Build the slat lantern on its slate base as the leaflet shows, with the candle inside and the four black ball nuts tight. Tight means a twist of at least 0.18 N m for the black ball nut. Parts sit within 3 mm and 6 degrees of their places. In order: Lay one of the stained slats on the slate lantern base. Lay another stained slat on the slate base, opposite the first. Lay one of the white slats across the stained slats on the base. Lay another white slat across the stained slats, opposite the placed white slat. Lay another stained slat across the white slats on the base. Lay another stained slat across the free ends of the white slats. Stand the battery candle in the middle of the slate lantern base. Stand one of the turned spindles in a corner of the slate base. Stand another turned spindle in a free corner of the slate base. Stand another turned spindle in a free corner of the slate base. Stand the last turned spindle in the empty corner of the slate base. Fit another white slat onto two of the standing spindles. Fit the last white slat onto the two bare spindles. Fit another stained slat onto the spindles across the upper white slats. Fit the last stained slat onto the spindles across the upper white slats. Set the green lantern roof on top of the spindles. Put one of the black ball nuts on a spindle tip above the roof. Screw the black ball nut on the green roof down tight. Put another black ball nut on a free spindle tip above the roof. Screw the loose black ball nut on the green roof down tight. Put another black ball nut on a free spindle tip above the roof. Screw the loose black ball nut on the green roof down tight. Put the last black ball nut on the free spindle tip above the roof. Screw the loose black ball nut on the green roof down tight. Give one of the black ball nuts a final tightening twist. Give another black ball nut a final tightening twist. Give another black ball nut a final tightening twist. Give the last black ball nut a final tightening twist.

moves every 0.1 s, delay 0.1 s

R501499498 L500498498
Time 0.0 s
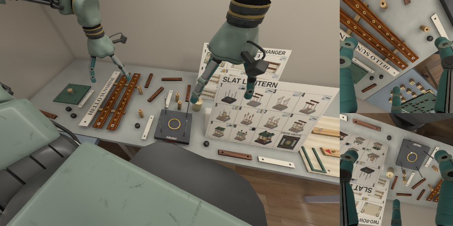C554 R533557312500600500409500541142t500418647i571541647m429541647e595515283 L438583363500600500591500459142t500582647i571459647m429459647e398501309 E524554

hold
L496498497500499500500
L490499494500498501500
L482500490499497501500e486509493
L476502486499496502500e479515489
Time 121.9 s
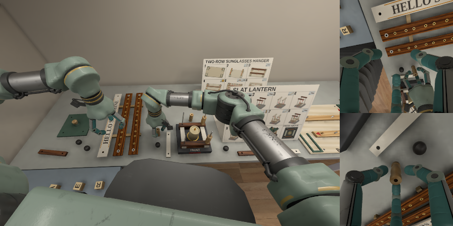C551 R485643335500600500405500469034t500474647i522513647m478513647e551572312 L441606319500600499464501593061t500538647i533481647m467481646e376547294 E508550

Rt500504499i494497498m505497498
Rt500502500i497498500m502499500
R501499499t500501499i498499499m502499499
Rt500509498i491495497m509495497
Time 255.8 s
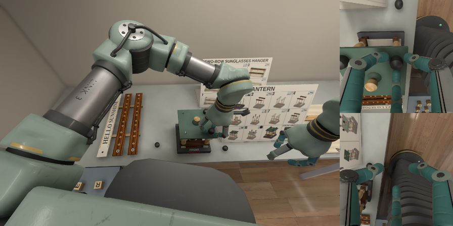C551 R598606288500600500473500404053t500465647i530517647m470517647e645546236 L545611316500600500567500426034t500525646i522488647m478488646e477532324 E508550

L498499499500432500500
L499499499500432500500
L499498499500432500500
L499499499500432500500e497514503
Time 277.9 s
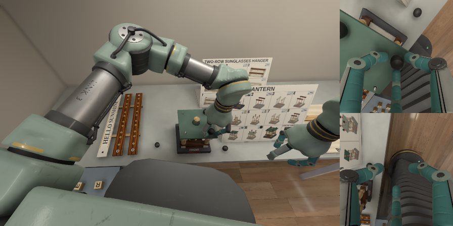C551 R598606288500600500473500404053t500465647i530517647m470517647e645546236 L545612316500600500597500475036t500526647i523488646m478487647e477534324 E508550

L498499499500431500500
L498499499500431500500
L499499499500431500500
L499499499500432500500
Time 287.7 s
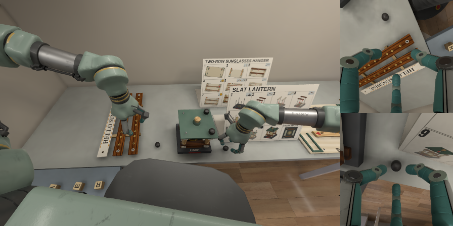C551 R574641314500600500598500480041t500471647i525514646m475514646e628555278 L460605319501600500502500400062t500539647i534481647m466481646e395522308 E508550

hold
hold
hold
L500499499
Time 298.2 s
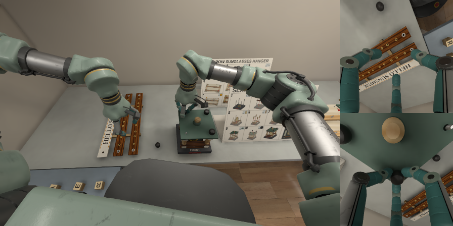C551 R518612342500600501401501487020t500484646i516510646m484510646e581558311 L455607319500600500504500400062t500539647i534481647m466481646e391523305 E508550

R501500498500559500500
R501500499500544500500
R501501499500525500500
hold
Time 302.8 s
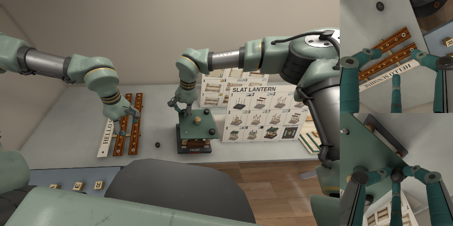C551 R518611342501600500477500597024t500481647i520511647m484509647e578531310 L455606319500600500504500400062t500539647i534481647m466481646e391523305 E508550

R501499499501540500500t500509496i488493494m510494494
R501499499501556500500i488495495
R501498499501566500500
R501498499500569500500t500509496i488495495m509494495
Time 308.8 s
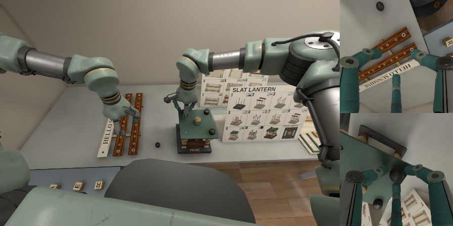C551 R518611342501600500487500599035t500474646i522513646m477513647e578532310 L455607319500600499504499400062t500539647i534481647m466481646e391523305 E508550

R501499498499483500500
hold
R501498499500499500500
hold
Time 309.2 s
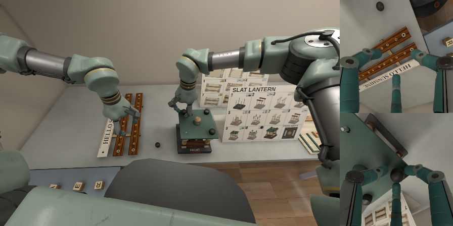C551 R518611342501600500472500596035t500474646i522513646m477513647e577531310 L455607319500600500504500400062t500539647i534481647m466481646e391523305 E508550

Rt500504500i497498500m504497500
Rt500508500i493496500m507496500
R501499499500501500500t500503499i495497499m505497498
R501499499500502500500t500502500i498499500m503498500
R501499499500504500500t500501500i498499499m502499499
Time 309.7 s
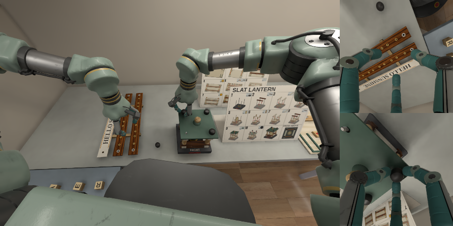C551 R518611342501600500473500596025t500479646i519511647m483510646e578531310 L455607319500600500504500400062t500539647i534481647m466481646e391523305 E508550

R501499499500511500500t500505499i493496497m506497498
R501499499500522500500t500506498i492496497m507496497
R501499499501540500500t500506498i492496497m507496497
R501499498501556500500t500507497i490496496m507495496
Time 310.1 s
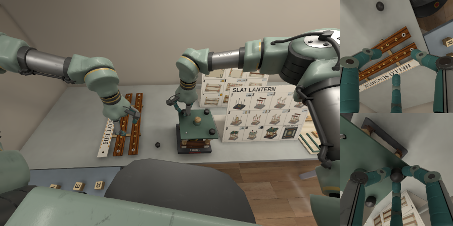C551 R518611342501600500496500600022t500480646i518509646m485509646e578532310 L455607319500600500504500400062t500539647i534481647m466481646e391523305 E508550

R501499498501566500500t500508497i489495495m508495496
R501499499500570500500t500509496i488495494m509494495
R501499499500570500500t500509496i486494494m510494495
R501499499501571500500t500511495i485494493m512493494e503512501
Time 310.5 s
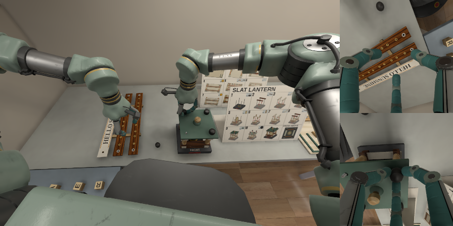C551 R518611342501600499570500572021t500481646i518509646m484509646e578534311 L455607319500600500504500400062t500539647i534481647m466481646e391523305 E508550

R501499499501571500500i485493493m513493493
R501499499501571500500
R502499499501571500500
R502499500501571500500
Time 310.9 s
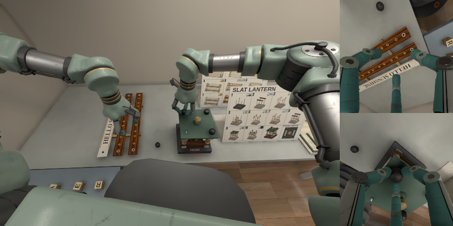C551 R518611342500600500600500495021t500481646i517509646m484508646e580538311 L455606319500600500504500400062t500539647i534481647m466481646e391523305 E508550

R502499500500571500500
R502499500500571500500
R502499499500571500500e502517501
R502499499501571499500
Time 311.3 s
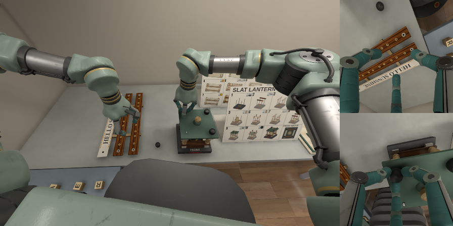C551 R518611342500600500562500422021t500481646i517509646m484508646e581542311 L455606319500600500504500400062t500539647i534481647m466481646e391523305 E508550

R502499499501571499500
R502499499500571499500
R502499499500571500500
R502499499500571500500
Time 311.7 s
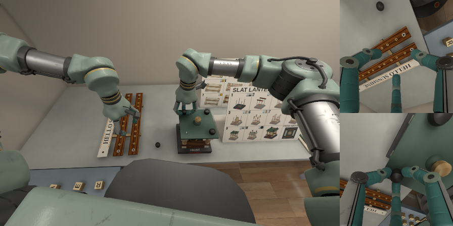C551 R518611342500600500482500402021t500482646i516510646m484509646e581547311 L455607319500600500504500400062t500539647i534481647m466481646e391523305 E508550

R502499498501571500500
R502499498500571500500
R502499498500571500500
R502499498500571500500e497522500
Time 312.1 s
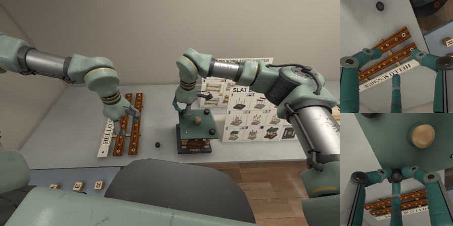C551 R518611342500600500414500449021t500482646i517510646m484509646e582553311 L455607319500600499504499400062t500539647i534481647m466481646e391523305 E508550

R502499498500571499500
R502499498500570499500
R501499498500564500500
R501499498500554500500
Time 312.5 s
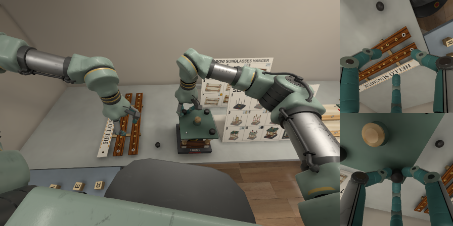C551 R518611342500600500405500530021t500482646i517510646m484510646e581560311 L455606319500600500504500400062t500539647i534481647m466481646e391523305 E508550

R501499498500535500500
Rt500508496i487493494m512493494
Rt500507497i488494495m511494495
Rt500508496i487493493m512493494
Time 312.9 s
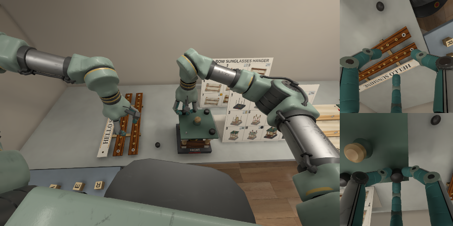C551 R518611342500600500418500557021t500482646i517510646m484509646e580562310 L455606319500600500504500400062t500539647i534481647m466481646e391523305 E508550

Rt500506497i490495495m509494495
Rt500505498i492496497m507496497
R501499499500496500500t500502499i497499499m503499499
R500499499500488500500t500499500i501500500m499500500
R500499499500468500500t500498500i502501500m498501500
R500499499500448500500t500497500i503501500m497502500
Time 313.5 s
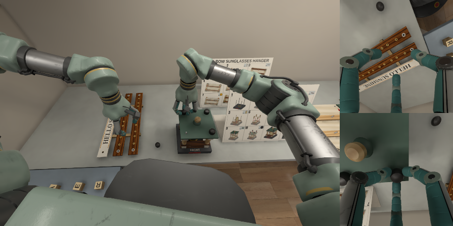C551 R518611342500600500413501550024t500480646i518511646m483510646e580561311 L455606319500600500504500400062t500539647i534481647m466481646e391523305 E508550

R501499499500434500500t500496500i504502500m497503500
R501499499500429500500
R501498499500428501500t500497500m498501500
R501498499500428501500t500498500m498501500
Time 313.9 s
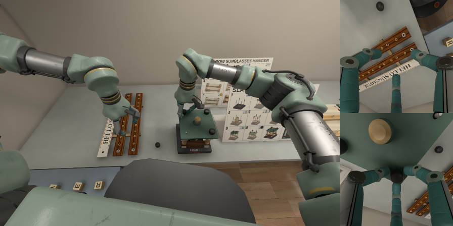C551 R518612342501600500403501476032t500476646i522513646m480512646e581554311 L455606319500600500504500400062t500539647i534481647m466481646e390523305 E508550

R501498499500428500500
R501499498500428500500
R501498498500428500500
R501499498499428500500t500499500e498487500
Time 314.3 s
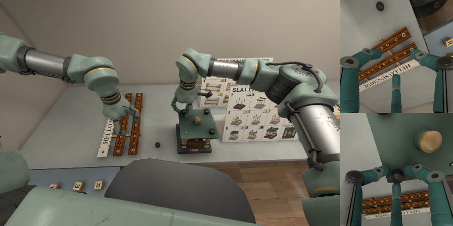C551 R518612342501600500456501410035t500475646i522513646m478513646e581548311 L455606319500600500504500400062t500539647i534481647m466481646e390523305 E508550

R501498499499428500500
R501499499500427500500
R501498499500427501500
R501499498500428500500
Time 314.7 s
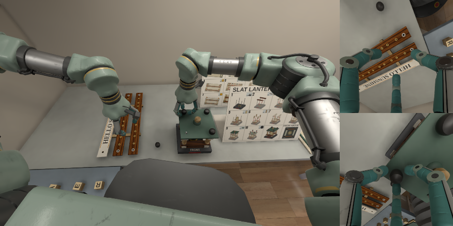C551 R518611342501600500540500408035t500474646i522513646m478513646e580542311 L455606319500600500504500400062t500539647i534481647m466481646e390523304 E508550

R501499498499428500500
R500498499500428500500
R501498499500428501500
R501498499500428501500
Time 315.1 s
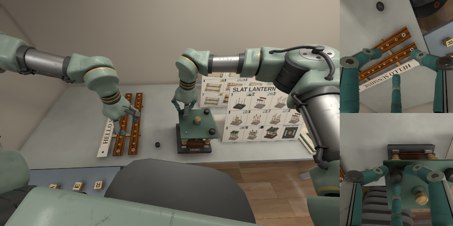C551 R518611342501600500592499461035t500474646i522513646m478513646e579539311 L455606319500600500504500400062t500539647i534481647m466481646e390523304 E508550

R501499498499428500500
R501499499500427500500
R501499499500427500500e497495500
R501499499500428500500
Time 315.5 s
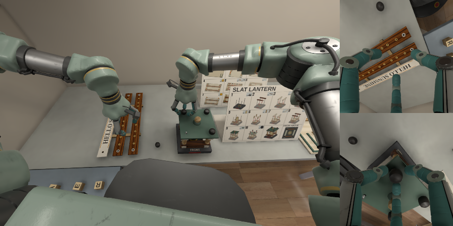C551 R518611342500600500583500555035t500474646i522513646m478513646e578534310 L455606319500600500504500400062t500539647i534481647m466481646e390523304 E508550

R501499499500428500500
R501498499499429500500
R501498498499435500500
R501498498500445500500
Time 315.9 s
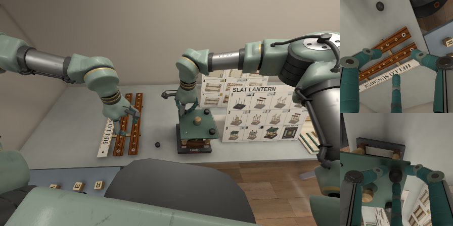C551 R518611342500600500512500599035t500474646i522513646m478513646e577532310 L455606319500600500504500400062t500539647i534481647m466481646e390523305 E508550

R501499498500465500500
R501499499500483500500
R501499499500495500500
hold
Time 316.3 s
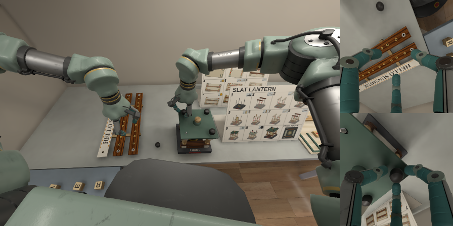C551 R518611342501600500472500596035t500474646i522513646m478513646e577531310 L455606319500600500504500400062t500539647i534481647m466481646e391523305 E508550

hold
Rt500503500i497498500m503498500
R501499499500501500500t500510500i491495500m509495500
R501499499500502500500t500502500i496498499m503498499
R501499498500504500500t500501500i498499500m501499500
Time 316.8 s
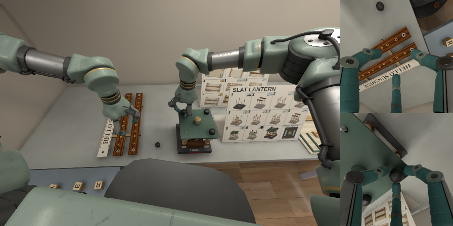C551 R518611342501600500472500596026t500479646i518511647m482511646e577531310 L455606319500600500504500400062t500539647i534481647m466481646e391523305 E508550

R501498499500511500500t500501500i498499499m500499500
R501498499500522500500t500506498i492496497m506496498
R501498499501540500500t500510496i487493494m512493495
R501499499501555500500t500508497i489494495m510495496
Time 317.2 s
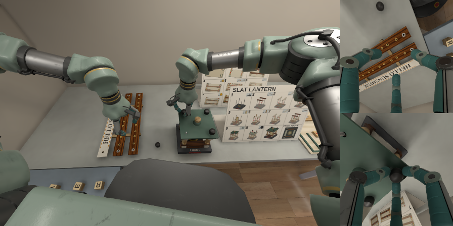C551 R518611342501600500489500599023t500480646i517510646m484509646e577532310 L455606319500600500504500400062t500539647i534481647m466481646e391523305 E508550

R501499498501566500500t500508497i489494495
R500499499500570500500t500509497i489494495m509495496
R500499499501571500500t500510496i487493494m510494495e504513501
R500499499501571500500t500511496i486492493m512492494
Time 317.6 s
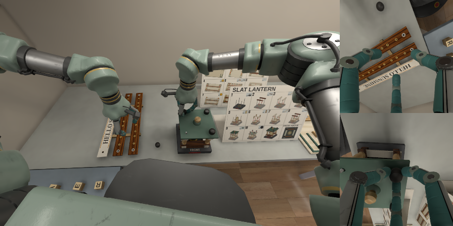C551 R518611342501600500562500579021t500480646i517509646m485509646e578534311 L455606319500600500504500400062t500539647i534481647m466481646e390523305 E508550

R501499499501571500500t500512495i486491493m513492493
R501499499501571500500
R501499500501571500500t500511495
R501499500501571500500
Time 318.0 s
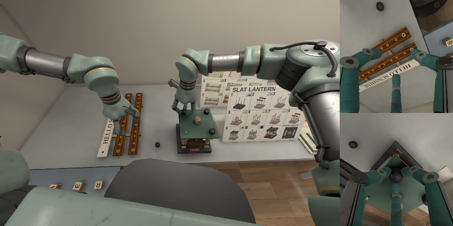C551 R518611342501600500600499505021t500480646i516509646m484509646e579538311 L455606319500600500504500400062t500539647i534481647m466481646e390523305 E508550

R501499500501571500500
R501499500501571500500
R501499500501571500500
R501499500501571500500
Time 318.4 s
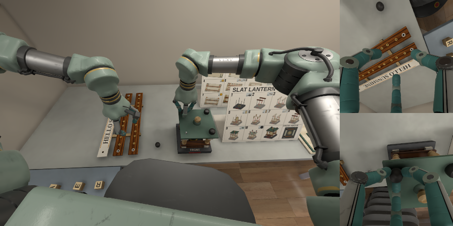C551 R518611342501600500577499436021t500481646i516510646m484509646e580541311 L455606319500600500504500400062t500539647i534481647m466481646e391523305 E508550

R501499500501571500500
R502499500500571500500
R502499500500571500500e500518501
R502499500500571500500
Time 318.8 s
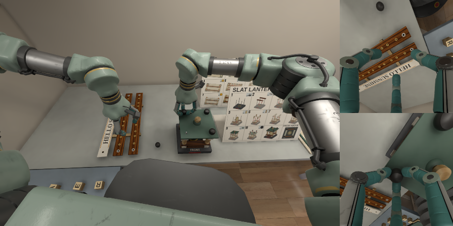C551 R518611342500600500502500400021t500481646i516510646m485509646e581545311 L455606319500600500504500400062t500539647i534481647m466481646e391523305 E508550

R502499500501571499500
R502499500501571499500
R502499499501571499500
R502499499501571500500i486490492m512491493
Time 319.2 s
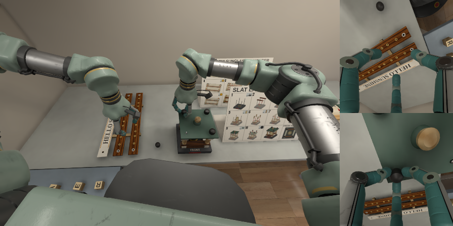C551 R518611342501600500420500441021t500481646i516510647m485509646e581552311 L455606319500600500504500400062t500539647i534481647m466481646e391523305 E508550

R502499499500571500500
R502499499500569500500e497523499
R502499499500563500500
R502499498501553500500
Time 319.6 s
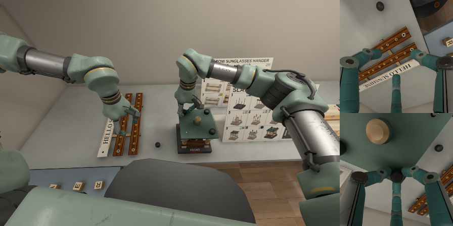C551 R518612342500600500402500520021t500481646i517510647m485509646e581559311 L455606319500600500504500400062t500539647i534481647m466481646e391523305 E508550

R501499498500535500500
hold
R501499498500505500500
Rt500507497i489493494m507493496
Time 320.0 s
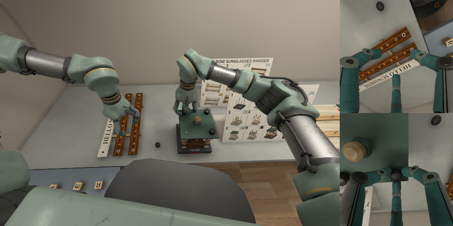C551 R518612342500600500418500557021t500481646i517510647m485509646e580562310 L455606319500600499504500400062t500539647i534481647m466481646e391523305 E508550

hold
Rt500505498i492494496m505495497
R501499499500496500500t500502499i497498499m502498499
R501498499500488500500t500499500i501500500m500501500
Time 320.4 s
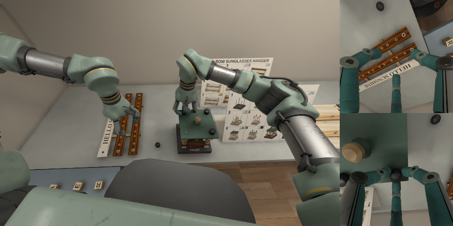C551 R518612342500600500418500557022t500480646i517510646m484509646e580562310 L455606319500600499504499400062t500539647i534481647m466481646e391523305 E508550

R501498499500468500500t500498500i502501500m499501500
R501499499500448500500t500497500i503501500m498502500
R500499499500434500500t500496500i504502500m497502500
R500499499500429500500t500497500m497502500
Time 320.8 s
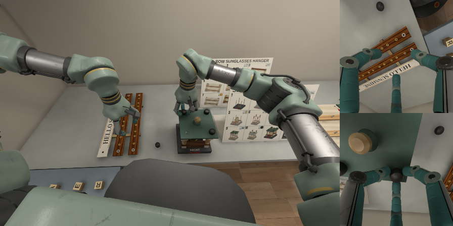C551 R518612342500600500402500518027t500478646i519511647m483510646e581557311 L455606319500600500504500400062t500539647i534481647m466481646e391523305 E508550

R500498499500428500500m497502500
R501498499500428500500t500499500m497501500
R501498498499428500500
R501498498499428500500
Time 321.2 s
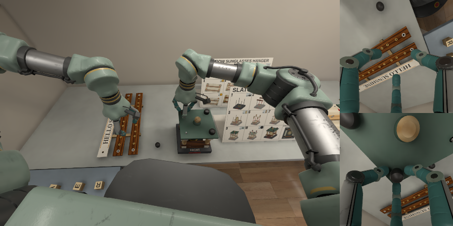C551 R518612343501600500422501437033t500475646i522513647m479512646e581551311 L455606319500600500504500400062t500539647i534481647m466481646e391523305 E508550

R501498499499428500500m499501501
R501499499500428501500
R501499499500428501500t500499500
R501499498500427501500
